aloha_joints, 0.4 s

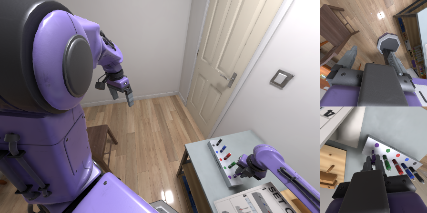R joints 56 52 111 103 -77 -107 -83, 488 -231 119, 0 0 -100, 28 96 0, 14. L joints 170 -14 -38 113 42 -81 -21, 382 411 423, 0 0 -100, 0 -100 0, 94. Torso joints 797. Base. Camera 122 42 758, 63 37 -68, 51 -86 0
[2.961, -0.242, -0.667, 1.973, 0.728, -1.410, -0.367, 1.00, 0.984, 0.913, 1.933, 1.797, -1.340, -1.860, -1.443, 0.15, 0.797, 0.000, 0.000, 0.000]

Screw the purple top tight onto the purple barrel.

[2.961, -0.243, -0.666, 1.974, 0.728, -1.410, -0.367, 1.00, 1.029, 0.924, 1.875, 1.800, -1.338, -1.820, -0.543, 0.09, 0.797, 0.000, 0.000, 0.000]
